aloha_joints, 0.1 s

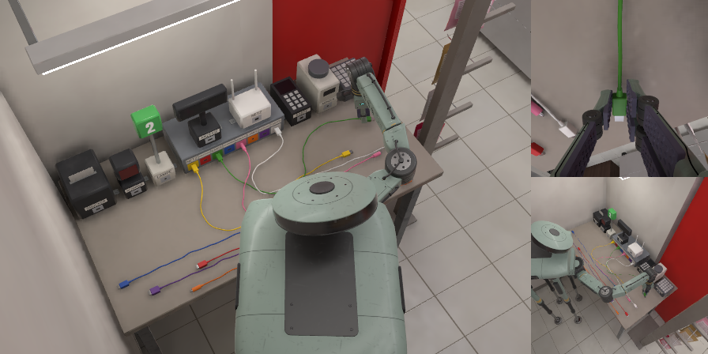R joints 56 104 -84 78 93 -103 113, 787 -200 52, -1 -19 -98, 100 -1 0, 16. Torso joints 574. Base. Camera -577 99 1771, 54 2 -84, 3 -100 -1
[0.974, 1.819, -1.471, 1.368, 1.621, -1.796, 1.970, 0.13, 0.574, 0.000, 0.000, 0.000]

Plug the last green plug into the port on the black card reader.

[0.976, 1.842, -1.436, 1.375, 1.631, -1.810, 1.846, 0.00, 0.573, 0.000, 0.000, 0.000]
